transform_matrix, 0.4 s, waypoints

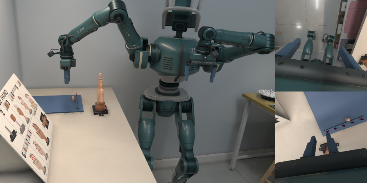R 172 -599 182, 0 -1 -100, -100 -6 0, 29. L 350 45 280, 0 0 -100, 0 -100 0, 110. Base. Camera 1390 -327 586, -94 8 -34, 6 100 7
right matrix: 0.064 -0.998 -0.004 0.172 -0.998 -0.064 -0.009 -0.599 0.008 0.004 -1.000 0.182; gripper: 0.029
left matrix: 1.000 0.001 0.000 0.350 0.001 -1.000 -0.001 0.045 0.000 0.001 -1.000 0.280; gripper: 0.110
base: 0.000 0.000 0.000

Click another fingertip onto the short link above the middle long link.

right matrix: 0.789 -0.614 -0.001 0.188 -0.614 -0.789 -0.003 -0.668 0.001 0.003 -1.000 0.143
left matrix: 1.000 0.001 0.000 0.349 0.001 -1.000 -0.001 0.044 0.000 0.001 -1.000 0.281
